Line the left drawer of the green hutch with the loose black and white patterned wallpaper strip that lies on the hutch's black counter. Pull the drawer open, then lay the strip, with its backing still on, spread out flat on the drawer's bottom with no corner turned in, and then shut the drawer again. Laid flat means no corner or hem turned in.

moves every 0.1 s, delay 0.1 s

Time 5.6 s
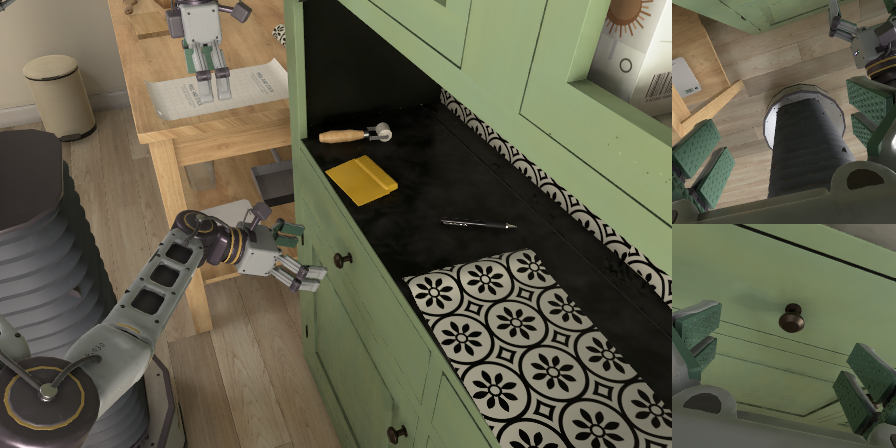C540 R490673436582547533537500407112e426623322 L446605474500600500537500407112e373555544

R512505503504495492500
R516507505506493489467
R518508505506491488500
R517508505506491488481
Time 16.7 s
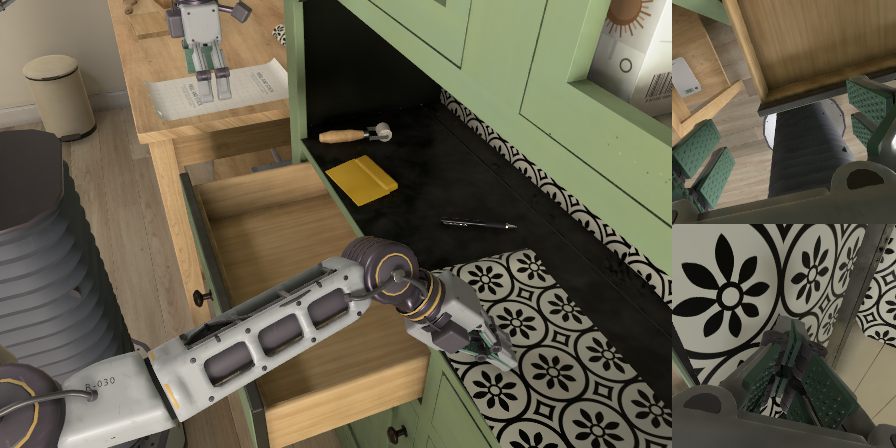C540 R558649366576565500565424499000e425618318 L446605474500600500537500407112e373555544

R498503500
R498504500
R499504500
R499498500
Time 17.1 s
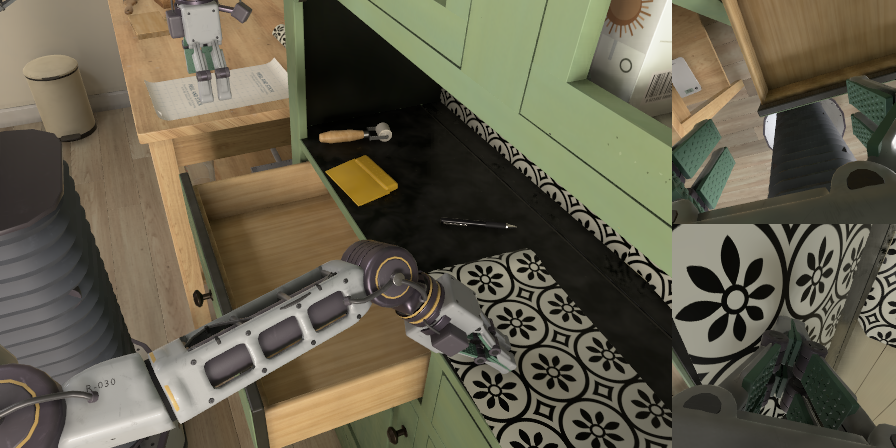C540 R558650366576564500564424499000e425618319 L446605474500600500537500407112e373555544

hold
hold
hold
R498498501
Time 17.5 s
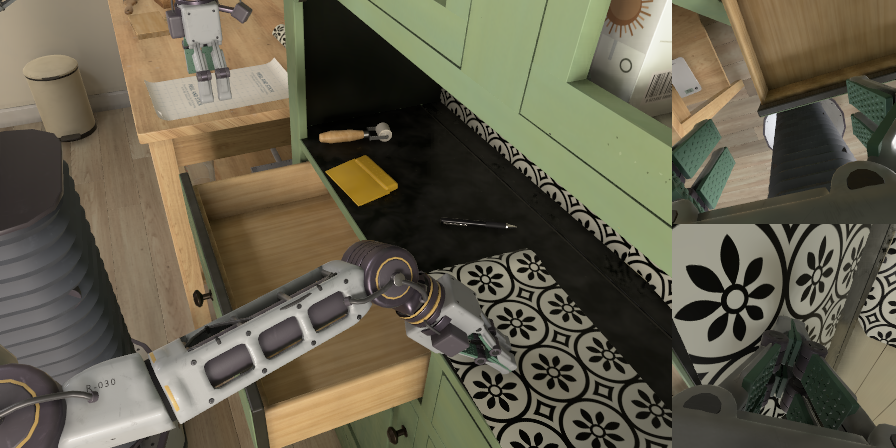C540 R558650365576565500565424499000e425618319 L446605474500600500537500407112e373555544

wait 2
R495499499
R490500497
R483500494
R479500493
